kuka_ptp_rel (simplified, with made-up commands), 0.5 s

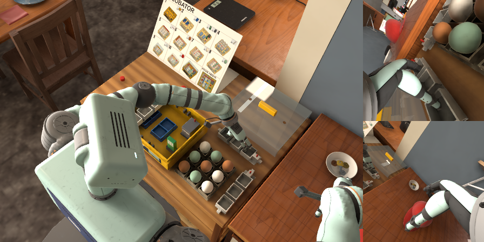R joints 54 129 -32 117 135 -70 40, 380 -413 1231, 0 0 -100, 100 0 0, 81, tips 13 -10 103, 18 89 104, 3 90 105. L joints 78 17 -78 51 120 -52 -46, 558 -67 865, 15 -1 -99, 4 100 0, 81, tips 12 10 104, 18 -85 105, 4 -88 105. Torso joints 280. Base. Camera -65 -332 1999, 40 37 -84, 67 -74 0

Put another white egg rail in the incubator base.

L: PTP_REL {A1 -0.03, A2 -0.06, A3 0.01, A4 -0.11, A5 0.02, A6 0.01, A7 -0.08}
L: GRIP(58.7)
L: SET_thumb({thumb_x 0.5, thumb_y -7.8, thumb_z 2.0})
L: SET_index({index_x 0.0, index_y 7.5, index_z 0.5})
L: SET_middle({middle_x 0.0, middle_y 5.7, middle_z -0.1})
